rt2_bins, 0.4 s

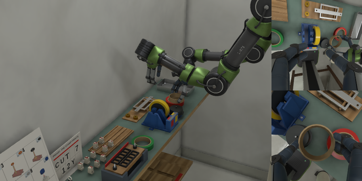R 568 -67 91, 30 28 -91, 68 -73 0, 75, tips 0 -47 145, 12 45 146, -12 45 146. L 595 130 276, 8 -27 -96, 1 -96 28, 42, tips 0 30 145, 12 -29 147, -12 -29 146. Base. Camera -216 1638 1074, 47 -76 -45, -86 -52 -2

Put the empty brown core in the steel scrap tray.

0 145 94 127 129 129 70 133 128 128 128 128 128 128 128 128 128 128 128 128 128 128 128 170 128 128 128 128 128 128 128 128 128 128 128 128
